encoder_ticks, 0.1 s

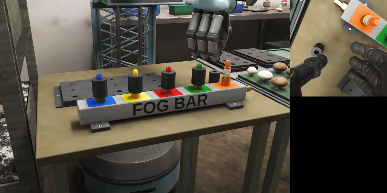R joints -10 40 -4 104 4 37 63, 716 84 118, 0 -1 -100, 53 -85 1, 42, tips 0 -34 176, 30 30 178, 0 31 178, -30 31 178. Torso joints 602. Camera 1384 -299 293, -89 25 -39, 27 96 0
1930,2499,2004,3229,2090,2464,2759,42,0,-34,176,30,30,178,0,31,178,-30,31,178,602

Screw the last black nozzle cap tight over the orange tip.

1970,2494,2081,3262,2006,2435,2529,41,0,-34,175,30,30,178,0,31,177,-30,31,178,602
